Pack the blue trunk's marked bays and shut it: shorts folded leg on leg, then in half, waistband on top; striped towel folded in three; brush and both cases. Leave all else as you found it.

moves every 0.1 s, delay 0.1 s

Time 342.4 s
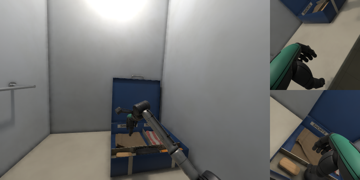C505 R495575391493599513476485596040t515519624i521574625m504574625r487575622l473577609e553573306 L415603305503599513472513405062t515492624i521415626m504414625r487414622l472412609e400604206 E482495

R500478500e495474493 Le509482489
R500478500e495474493 Le508481490
R500478500e495474494 L500500500e508481490
R500478500e496474494 Le508481491
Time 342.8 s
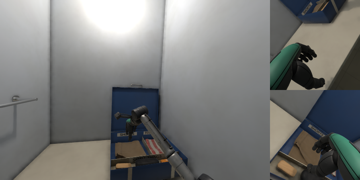C503 R493577396493599513476485596040t515519624i521574625m504574625r487575622l473577609e549573309 L413615310503599513473513405062t515492624i521415626m504414625r487414622l472412609e402607206 E482495

R500479500e496474494 Le508481491
R500480500e496475494 Le508481492
R500481500e496476494 L500499500e507481493
R500482500e496477494 Le507481493
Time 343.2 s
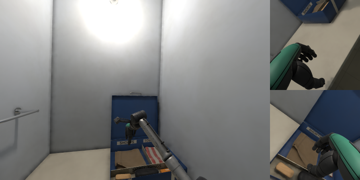C500 R491579401493599513476486596040t515519624i521574625m504574625r487575622l473577609e546573311 L411626314503599513473513405062t515492624i521415626m504414625r487414622l472412609e404610207 E482495

R500484500e496479495 Le506484494
R500487500e497483496 Le505487495
R500489500e497487497 L500500500e504490497
R500490500e497488498 L499498500e503491498
